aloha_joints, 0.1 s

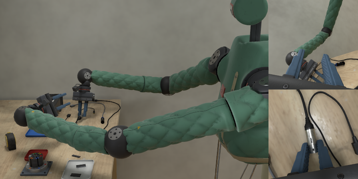R joints 32 59 -22 95 82 -91 126, 763 -532 27, 11 36 -93, 95 -31 0, 18. L joints 69 -7 -62 41 -29 100 -152, 820 -292 196, -78 -62 12, -35 27 -90, 36. Torso joints 603. Camera 632 1281 723, -8 -95 -30, -100 9 -1
[1.212, -0.114, -1.085, 0.710, -0.499, 1.744, -2.645, 0.33, 0.551, 1.034, -0.386, 1.652, 1.436, -1.591, 2.196, 0.16, 0.603]

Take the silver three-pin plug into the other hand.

[1.208, -0.109, -1.087, 0.750, -0.505, 1.723, -2.637, 0.33, 0.566, 1.040, -0.365, 1.673, 1.476, -1.610, 2.172, 0.00, 0.603]
